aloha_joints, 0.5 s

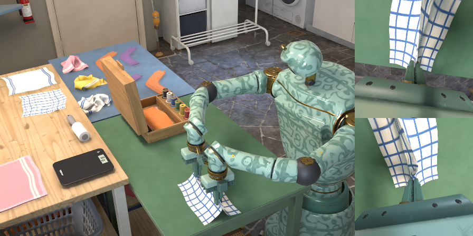R joints 107 16 -90 74 126 -110 9, 609 -72 857, 0 0 -100, 100 -10 0, 3. L joints 106 19 -87 72 125 -113 -4, 624 106 856, 0 0 -100, -100 7 0, 2. Torso joints 180. Base. Camera 1260 1152 1966, -36 -77 -52, -89 46 -5
[1.843, 0.333, -1.522, 1.250, 2.190, -1.968, -0.076, 0.02, 1.871, 0.281, -1.568, 1.284, 2.203, -1.919, 0.151, 0.03, 0.180, 0.000, 0.000, 0.000]

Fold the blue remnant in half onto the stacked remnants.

[1.966, 0.401, -1.550, 1.421, 2.350, -2.031, 0.110, 0.03, 1.982, 0.331, -1.565, 1.428, 2.336, -1.991, 0.230, 0.05, 0.181, 0.000, 0.000, 0.000]
